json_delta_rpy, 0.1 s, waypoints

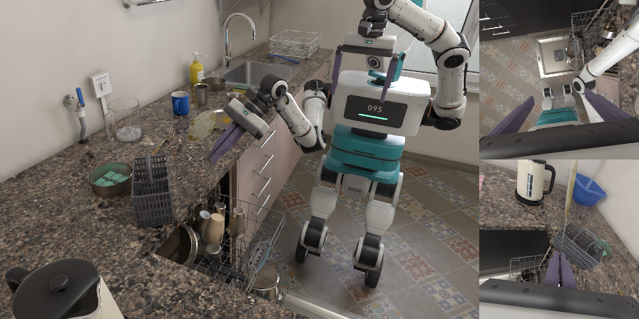R 676 -377 1077, 61 -43 -67, -37 -90 25, 3. L 368 -54 1215, 0 0 -100, 0 -100 0, 128. Camera 1347 12 1553, -77 -35 -53, -42 91 1

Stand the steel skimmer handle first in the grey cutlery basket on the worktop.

{"right": {"position": {"x": 12.5, "y": -27.5, "z": 20.0}, "rotation": {"roll": 2.2, "pitch": -4.8, "yaw": -6.9}, "grip": 0.04}, "left": {"position": {"x": 0.4, "y": -0.7, "z": -0.7}}}
